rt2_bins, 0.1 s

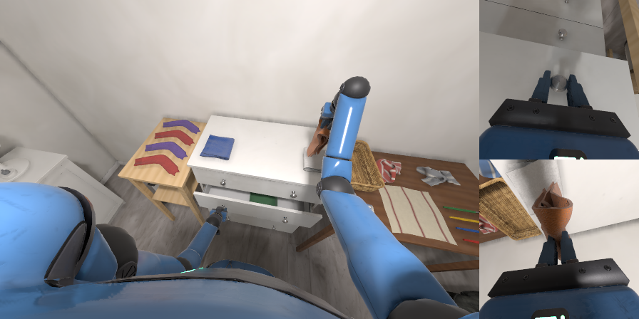R 727 -245 625, 38 -4 -92, 10 99 0, 13. L 463 203 69, 64 1 -77, -1 100 0, 34. Base. Head 11 52. Camera 105 17 1084, 61 12 -78, 20 -98 0

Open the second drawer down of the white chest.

0 128 128 128 128 128 128 236 126 128 128 128 128 128 189 128 128 128 128 128
